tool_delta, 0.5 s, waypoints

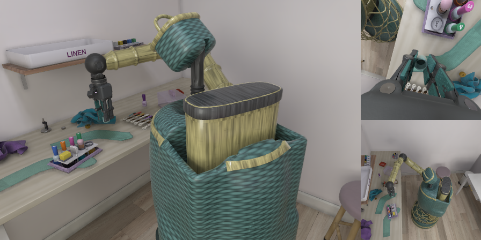R -351 453 1069, 1 100 1, -84 1 54, 25. Base. Camera 597, -2 42 91, 100 4 0

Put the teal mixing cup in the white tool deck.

R598519522500501501498 B500500500
